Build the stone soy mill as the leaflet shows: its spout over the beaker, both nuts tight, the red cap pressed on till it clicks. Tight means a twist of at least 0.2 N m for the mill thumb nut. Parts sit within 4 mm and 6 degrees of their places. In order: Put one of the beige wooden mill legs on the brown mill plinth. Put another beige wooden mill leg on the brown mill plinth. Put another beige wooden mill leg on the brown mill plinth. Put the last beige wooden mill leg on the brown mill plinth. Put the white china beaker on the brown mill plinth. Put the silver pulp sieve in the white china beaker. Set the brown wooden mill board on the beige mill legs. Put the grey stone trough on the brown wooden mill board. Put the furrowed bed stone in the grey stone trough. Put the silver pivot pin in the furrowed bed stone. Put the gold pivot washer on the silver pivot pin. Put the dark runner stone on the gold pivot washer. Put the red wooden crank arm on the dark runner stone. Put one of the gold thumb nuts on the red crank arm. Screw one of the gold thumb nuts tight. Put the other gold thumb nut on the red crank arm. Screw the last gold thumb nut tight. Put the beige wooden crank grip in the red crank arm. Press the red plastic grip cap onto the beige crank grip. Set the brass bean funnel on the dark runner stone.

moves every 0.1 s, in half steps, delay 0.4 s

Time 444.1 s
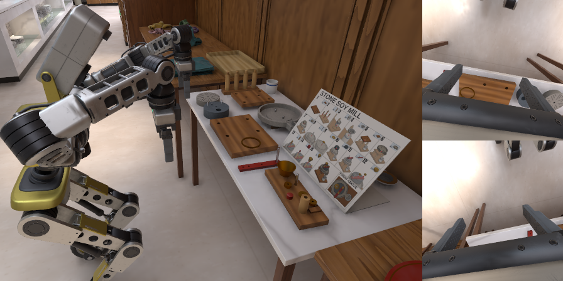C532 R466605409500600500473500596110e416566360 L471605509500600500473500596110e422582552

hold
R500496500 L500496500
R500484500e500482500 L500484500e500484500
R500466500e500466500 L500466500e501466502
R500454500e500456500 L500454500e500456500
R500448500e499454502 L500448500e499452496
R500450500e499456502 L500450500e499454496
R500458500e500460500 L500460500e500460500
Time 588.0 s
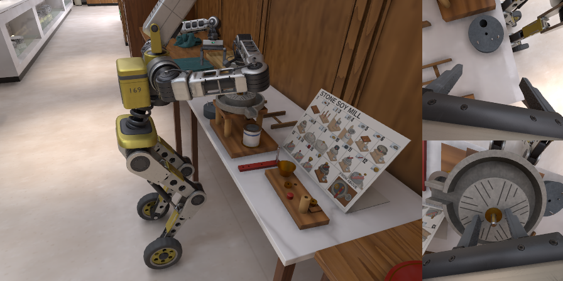C532 R531618541500600500428500570047e534575470 L501617623495594467403503523110e435578662

R495496388496568507500 L506558451516554490500e550496487
R512494389498568507500 L506558451516554490500
R531494389497564505500 L506558451515554488500
R542494394497560505500 L506560451513550488500
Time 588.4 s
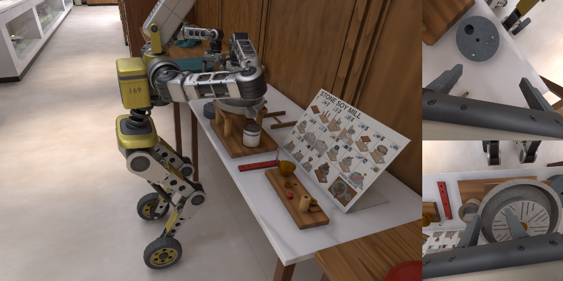C532 R523614520497600501460498591047e528574452 L502630612494598481421506561110e443580661

R534496410497562505500 L505550457510536491500
R519498431499564502500 L504536468507522496500
R503500450498564501500 L502518483503512497500
R494500462498566499500
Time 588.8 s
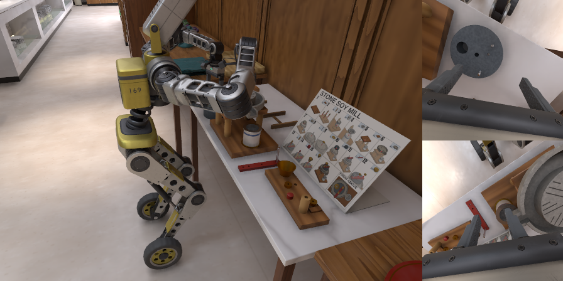C532 R527612496493600502508499600047e514578430 L503643602497600496453503588110e455580658

R488500470498568499500 L500500500
R489500472499568498500
R490500471499566498500
R491500473499566498500
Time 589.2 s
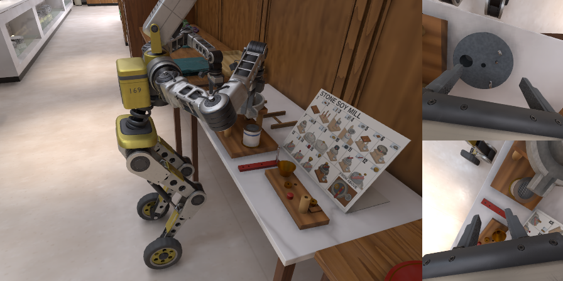C532 R530612481493600505555500584047e502583421 L504650596500600500468500595110e464583654

R491500475498568501500
R492500477498568501500
R494500477498568501500
R494500477500568500500
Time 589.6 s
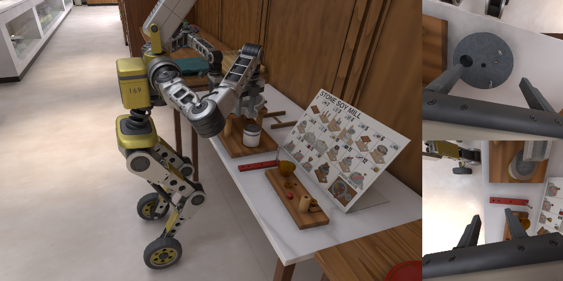C532 R528612475497600507589499546047e494585416 L504650596500600500468500595110e463583654

R496500476500566500500
R496500476498566501500
R496500476498568501500
R496500476498568501500e484512496 Le501500502
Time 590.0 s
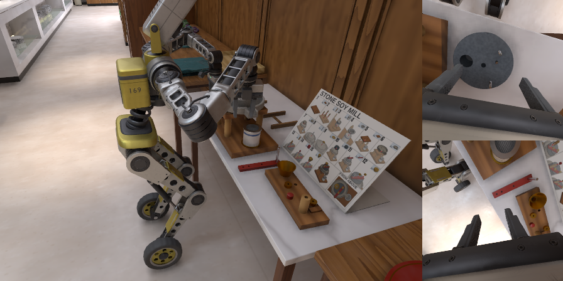C532 R526612471500600506600499502047e488587413 L504650596500600500468500595110e463583654

R498500476498568501500
R500500475498566501500
R498500476498566501500
R498500476500568500500
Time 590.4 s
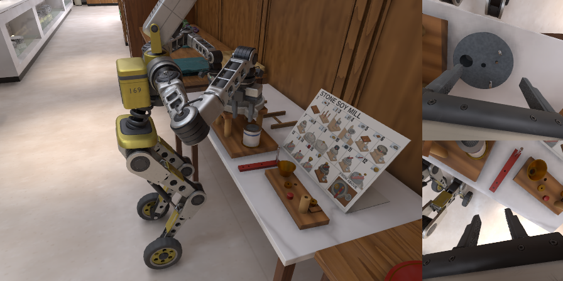C532 R525612465504600504584499446047e483588412 L504650596500600500468500595110e463583654

R500500477501568502500
R502500477501568502500
R502500477498566501500
R500500475498566501500e486494495
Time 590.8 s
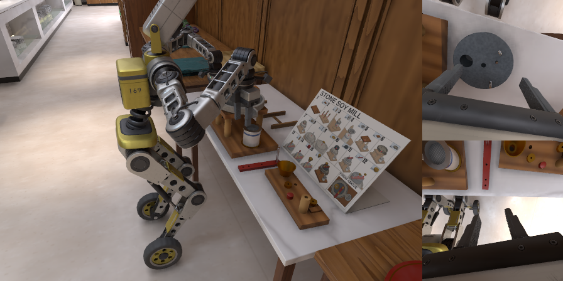C532 R525612459505600501547499412047e480590411 L504650596500600500468500595110e463583654

R502500477501568502500e486492495
R504500476501568502500e487492497
R504500476500568500500e487492497 Le498498501
R504500476500568500500
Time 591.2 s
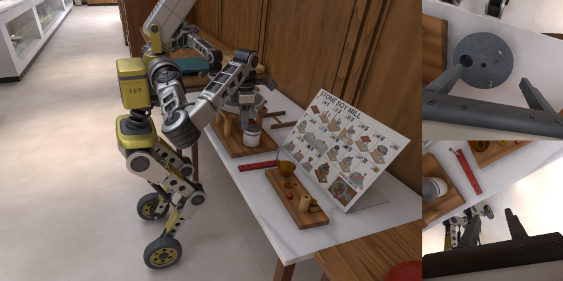C532 R525612454504600499497499400047e477591410 L504650596500600500468500595110e463583654

R505500478501566502500
R507498478500566500500
R507500478500568500500e485488500
R507500478502568499500e479476499
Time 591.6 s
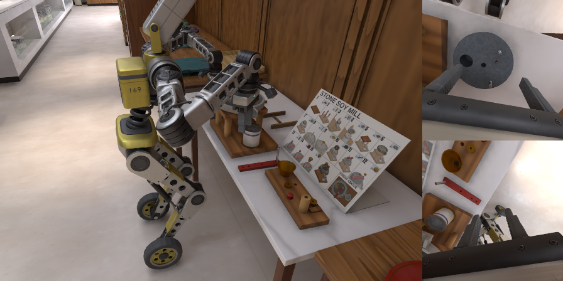C532 R526612449502600498447499415047e474589410 L504650596500600500468500595110e463582654

R507502478502566499500e479474499
R508500477502566499500e484468502
R512500476502568499500e482460503
R514500474500568500500e485458504
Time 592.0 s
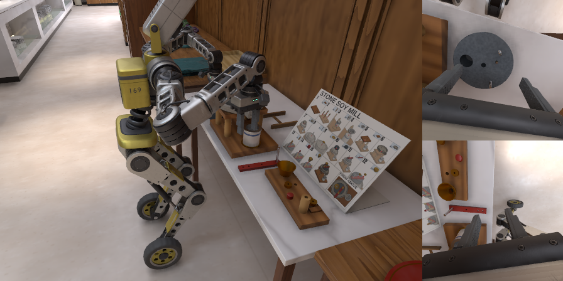C532 R527612444500600498412499452047e472587409 L504650596500600500468500595110e463582654

R515500471500566500500e485456506
R517500471502566499500e486454508
R519500470501566498500e494466508
R519498468499562498500
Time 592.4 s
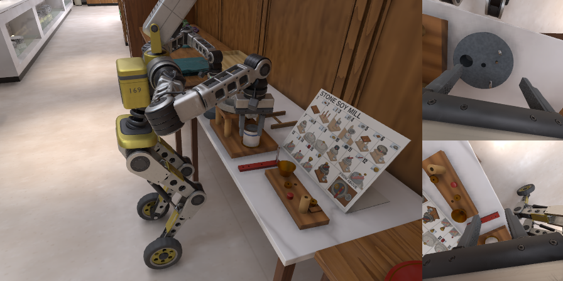C532 R529612438499600499400499502047e468580409 L504650596500600500468500595110e464582654

R516500473500548500500
R512500482500532500500e505490503
R506500492500516500500e499490502
hold
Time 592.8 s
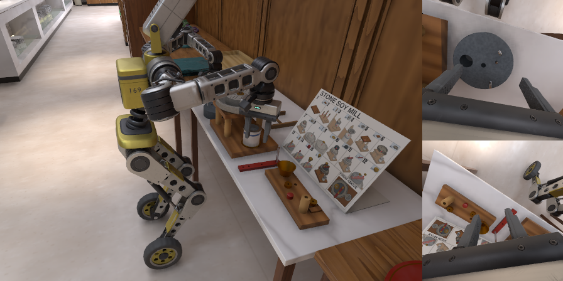C532 R533612433499600500411500545047e466571411 L504650596500600500468500595110e464582654

hold
hold
R500500500500500500500 L502526501500502500500
L504552501500504500500
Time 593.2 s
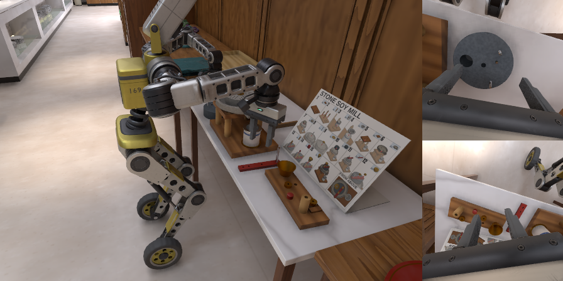C532 R535612428499600500426499568047e466569412 L504650596500600500468500595110e463582654

L502562501500504500500
L500560500
L500548500
L500532500
L500514500
